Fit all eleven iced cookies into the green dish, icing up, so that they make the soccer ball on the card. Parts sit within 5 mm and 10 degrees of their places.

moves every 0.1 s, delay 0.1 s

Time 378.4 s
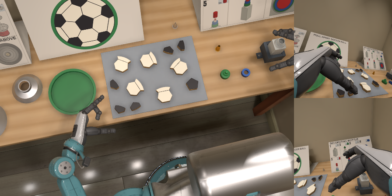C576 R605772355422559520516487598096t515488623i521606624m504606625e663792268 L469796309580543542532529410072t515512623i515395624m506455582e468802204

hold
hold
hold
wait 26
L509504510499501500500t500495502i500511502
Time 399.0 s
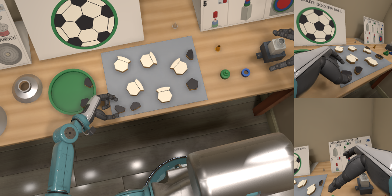C576 R605772355422559520516487598096t515488623i521606624m504606625e663792268 L474828321578562506507500400027t515482624i515424625m506457574e438787224

hold
hold
hold
L501505503t500499500i500502500
L503510506t501495500i501506500m500500498
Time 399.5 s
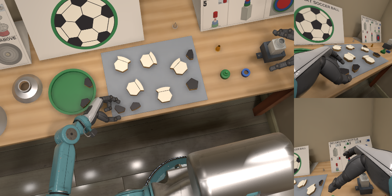C576 R605772355422559520516487598096t515488623i521606624m504606625e663792268 L476829320579562504506500400027t515482624i515424625m506457574e438788223

L502514505t500499500i500501500m499500500
L501515502t501495499i501505499m500500499
L500509500t500500501i500499500m500500501
Lm500500501
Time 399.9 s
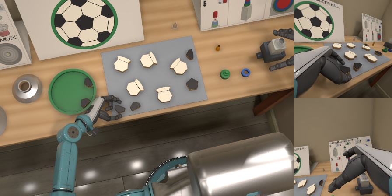C576 R605772355422559520516487598096t515488623i521606624m504606625e663792268 L476834321579562504506500400023t515479624i515427625m506457573e441791225

Lt500502501
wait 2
L500501500t500492500i499505500
L500501499t500488500i500511500
Lt500493500i500512500
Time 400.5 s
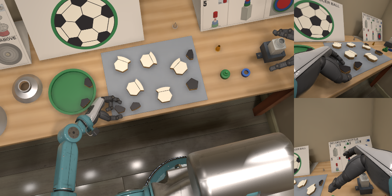C576 R605772355422559520516487598096t515488623i521606624m504606625e663792268 L476835321579562504506500400022t515479625i515427625m506457574e441791225

Lt500494500i500506500
Lt500497499i500502499
Lt501492498i501504498m500500498
Lt501493498i501505498m500500497
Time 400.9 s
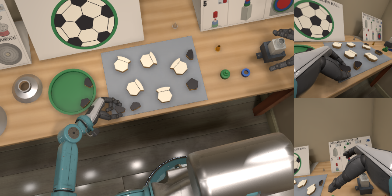C576 R605772355422559520516487598096t515488623i521606624m504606625e663792268 L476835321579562504506500400012t515472625i515434626m506457574e441791225

Lt501492498i501507498
Lm500500497
hold
L500495500t500494499m500500497
L500485500
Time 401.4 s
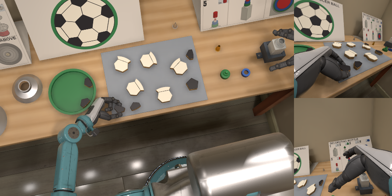C576 R605772355422559520516487598096t515488623i521606624m504606625e663792268 L476835321579562504506500400010t515470625i515434625m506456570e441791225

L497478501500498500500m500500497
L491477502500493500500
L485482503500488500500
L480491504500484500500
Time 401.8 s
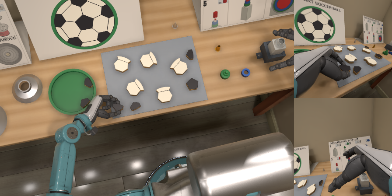C576 R605772355422559520516487598096t515488623i521606624m504606625e663792268 L475827322578562508510500401011t515471625i515434625m506456567e437787223

L477498505500481499500
L476500505500480499500
L477500505500480500500
L478500506500480501500
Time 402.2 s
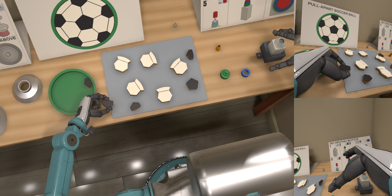C576 R605772355422559520516487598096t515488623i521606624m504606625e663792268 L465825324574561528535499406011t515471625i515434625m506456567e436783217

L478500506500480500500
L477500506500480500500
L477500505500480500500
L477501505500480500500
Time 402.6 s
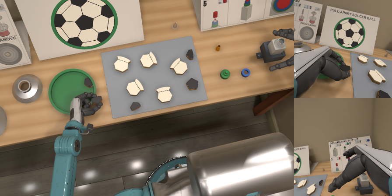C576 R605772355422559520516487598096t515488623i521606624m504606625e663792268 L454825328561562550563500423011t515471625i515434625m506456567e445791213

L477501506500480500500
L477501506500480500500
L478500506500480501500
L478500507500480501500
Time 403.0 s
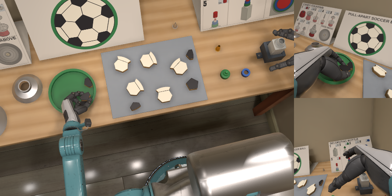C576 R605772355422559520516487598096t515488623i521606624m504606625e663792268 L445825331547561564581499441011t515471625i515434625m506456567e457800214

L478500508500479500500
L479501508499479500500
L480501507499480500500e529514527
L479500507499480500500e517508525
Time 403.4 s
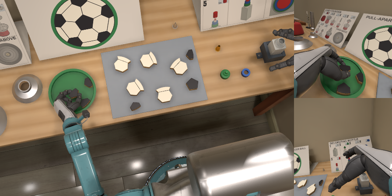C576 R605772355422559520516487598096t515488623i521606624m504606625e663792268 L435825334526561574595499467011t515471625i515434625m506456567e472809223

L478500508500480501500e509504524
L479500509500480501500e506502524
L479502508500480500500e502501525
L478504508500480500500e499500525
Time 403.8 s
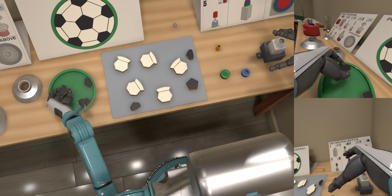C576 R605772355422559520516487598096t515488623i521606624m504606625e663792268 L425825337504562579600500496011t515471625i515434625m506456567e477811233

L481507507500483500500e498499522
L487508505500488501500e499498516
L493507503499493501500e500499509
L497504501
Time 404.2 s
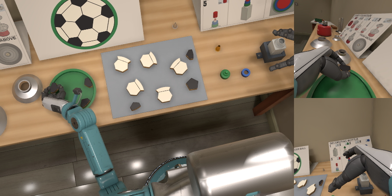C576 R605772355422559520516487598096t515488623i521606624m504606625e663792268 L416828340485562577598499520011t515471625i515434625m506456567e477811242

hold
hold
hold
L500501500t501493498i500506499m500499500
L500503500e496499498
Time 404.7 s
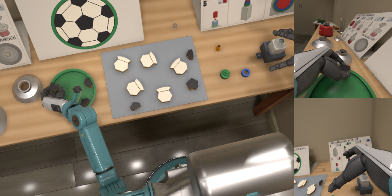C576 R605772355422559520516487598096t515488623i521606624m504606625e663792268 L415829340483562576598500522011t515471625i515434625m506456567e477811243

L500505500501500499500e493499496
L501506500e493499496
L501506500e495499497
L500506500e498499499
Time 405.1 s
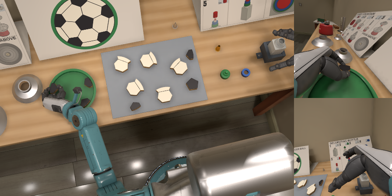C576 R605772355422559520516487598096t515488623i521606624m504606625e663792268 L416831341483562577598499522011t515470624i515433626m506456566e475811242

L500505500
L501503500
hold
hold
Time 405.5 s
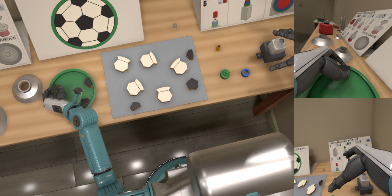C576 R605772355422559520516487598096t515488623i521606624m504606625e663792268 L416833341483562577598499522011t515470624i515433626m506456566e474810241

hold
L500499500t500497499i501504499
Lt500499500i500501500
L499498500t500501500i500499500
L499497500t500501500i500498500
L500490500t500502500i500498500
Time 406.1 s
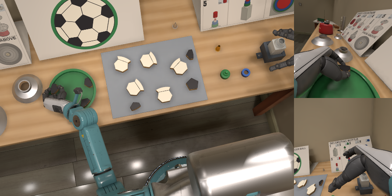C576 R605772355422559520516487598096t515488623i521606624m504606625e663792268 L416832341483562577598499522012t515471625i515432626m506456566e474810241

L503483501t500503500i500497500
L512485503500504500500t500509500i500493500m500500502
L524492507500510500500i500495500m500499503e497500492
L536497510499514500500m500500505e497500488
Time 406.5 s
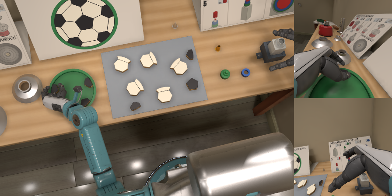C576 R605772355422559520516487598096t515488623i521606624m504606625e663792268 L418827341485562577598499520018t515475625i515428626m506456567e474810241

L544499512499518500500m500501505
L548500513500519500500m500501504
L548500514500519500500m500501503
L548500514499520499500e493498496
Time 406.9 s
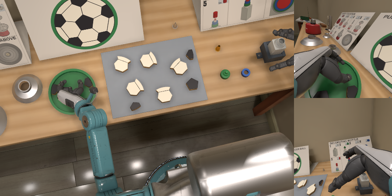C576 R605772355422559520516487598096t515488623i521606624m504606625e663792268 L439826346506562578600499493025t515481625i515425626m506456573e474810236

L548500514499520500500m500500501e489497498
L548500514500520500500e490497501
L548499514500519500500e491497505
L548499514500519500500
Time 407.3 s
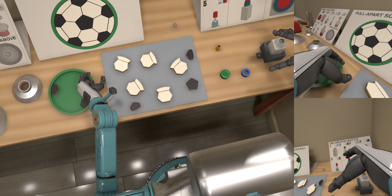C576 R605772355422559520516487598096t515488623i521606624m504606625e663792268 L460826352527563573594500465025t515481625i515425626m506457574e470809237

L548500515499520500500
L548501515499520500500
L548500515500519500500
L549500515500519500500e492495520
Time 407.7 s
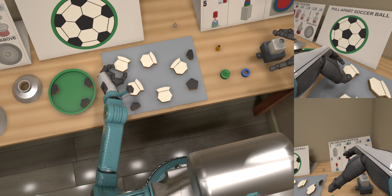C576 R605772355422559520516487598096t515488623i521606624m504606625e663792268 L481826358546564562581499441025t515481625i515425626m506457574e468808243

L549499515500520500500
L548500515499520500500
L548499515499519500500
L549499515500519500500
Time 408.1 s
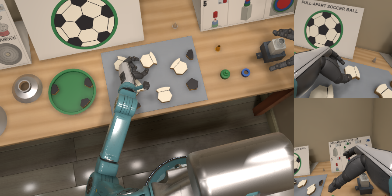C576 R605772355422559520516487598096t515488623i521606624m504606625e663792268 L500826363559564548563499423025t515481625i515425626m506457574e466806251

L549499516500520500500
L549500516500520501500
L549500516500519501500
L550502516500519500500e509481540
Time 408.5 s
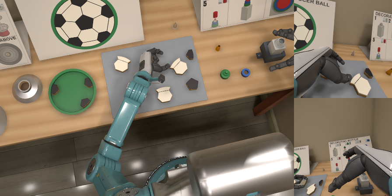C576 R605772355422559520516487598096t515488623i521606624m504606625e663792268 L521826368570565530539500408025t515481625i515425626m506457574e468802265

L548504515500518500500
L536505512500514500500
L523505508500509500500
L510504504500504500500
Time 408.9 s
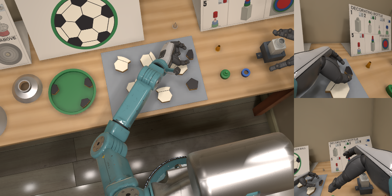C576 R605772355422559520516487598096t515488623i521606624m504606625e663792268 L542828374575566510514500401025t515481625i515425626m506457574e474794282

hold
hold
hold
L503504503t500502500i500498500
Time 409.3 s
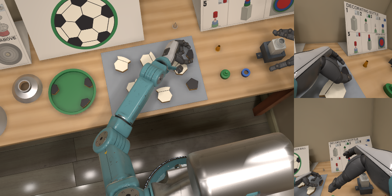C576 R605772355422559520516487598096t515488623i521606624m504606625e663792268 L543829374575566509512500401025t515481625i515425626m506457574e474793282

L504509505
L503513505
L501514502
L500509500
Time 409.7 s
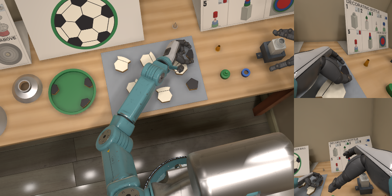C576 R605772355422559520516487598096t515488623i521606624m504606625e663792268 L545834376575565509512500401028t515482625i515423626m506457574e477793284

L500504500
hold
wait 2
Lt500494500i500506500
hold
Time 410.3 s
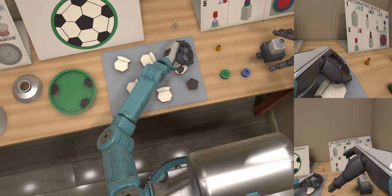C576 R605772355422559520516487598096t515488623i521606624m504606625e663792268 L545835376575566509512500401028t515483625i515423626m506457574e478793284

L499500500i500506500
Lt500499500i500503500
Lt501496499i501506499m500500499
Lt501494499i501507499m500500497
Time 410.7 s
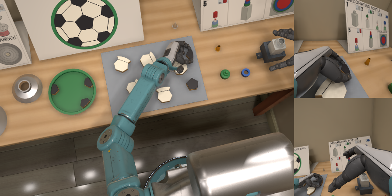C576 R605772355422559520516487598096t515488623i521606624m504606625e663792268 L544835376575566509512500401022t515479625i515427626m506457574e478793284

L500495500t501493499i501508499
L500485500t500493499m500500497
L494479498500498500500m500500497
L484477496500494500500m500500497
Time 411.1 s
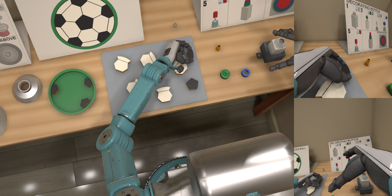C576 R605772355422559520516487598096t515488623i521606624m504606625e663792268 L544832376575566509512500401021t515479625i515429626m506457571e477793284

L472483493500488500500
L462492491500484500500i500506498m500500497
L456499489500482500500
L455500489500481500500
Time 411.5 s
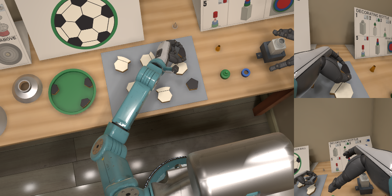C576 R605772355422559520516487598096t515488623i521606624m504606625e663792268 L533825374573566520527500404021t515479625i515429626m506456568e471797276

L455501490500481500500e493513471
L455501490500481500500
L456501490500481500500
L456501490500481500500
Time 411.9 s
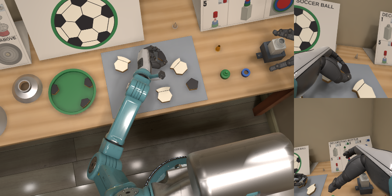C576 R605772355422559520516487598096t515488623i521606624m504606625e663792268 L514825370564566539552500415021t515479625i515429625m506456566e468803263

L457500490500481500500
L457500490500481500500
L457501490500481500500e504505484
L457501490500481500500
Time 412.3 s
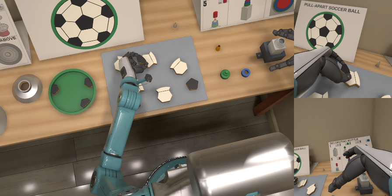C576 R605772355422559520516487598096t515488623i521606624m504606625e663792268 L494825367551565556574500432021t515479625i515429625m506456566e470807253

L456501491500481500500
L457501491499481500500
L457501491499481500500
L457500491500481500500e505502497
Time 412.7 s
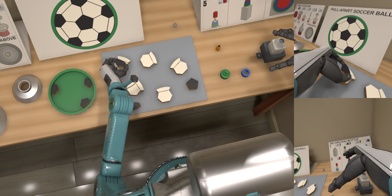C576 R605772355422559520516487598096t515488623i521606624m504606625e663792268 L475825363534566567589499455021t515479625i515429625m506456566e472809248

L457501491500481500500e504501499
L457501491500481501500e505501502
L457500492500481501500e505501505
L457500492500481500500e504500508
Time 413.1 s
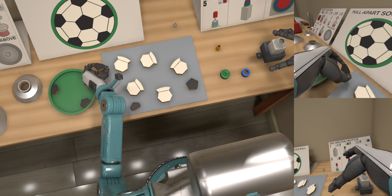C576 R605772355422559520516487598096t515488623i521606624m504606625e663792268 L456825359515566574598499481021t515479625i515429625m506456566e474809247

L457502492500481500500e503499510
L457505492500481500500e497497510
L463507493500483500500e495496510
L474508495500488501500e494496507
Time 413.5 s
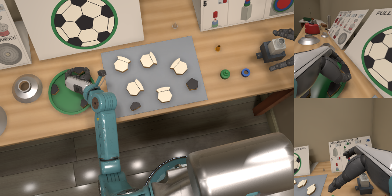C576 R605772355422559520516487598096t515488623i521606624m504606625e663792268 L437826356494565575600499509021t515479625i515429625m506456566e474809251

L486507497499494501500e494497504
L494504499499498500500e496499501
L499501500500499500500e498500500
hold
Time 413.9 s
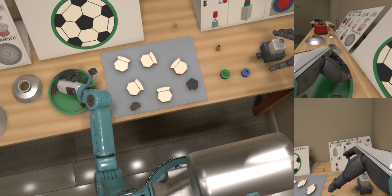C576 R605772355422559520516487598096t515488623i521606624m504606625e663792268 L428829355485566574598500520021t515479625i515429625m506456566e472808253

hold
L500500500
L500502500
L500504500500501500500
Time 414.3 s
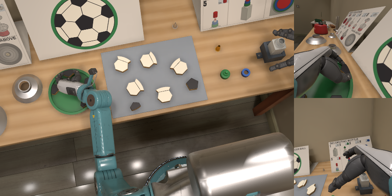C576 R605772355422559520516487598096t515488623i521606624m504606625e663792268 L429829355485566574598500520021t515479625i515429625m506456566e471808253

L500506500
L499506500500502500500
L499506501
L500506501
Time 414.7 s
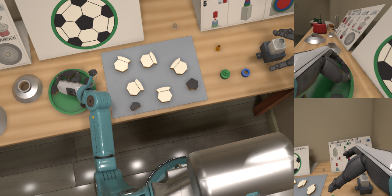C576 R605772355422559520516487598096t515488623i521606624m504606625e663792268 L428831355486566574598500518021t515479625i515429625m506456566e471808252

L500506501501501499500
L500504500
hold
hold
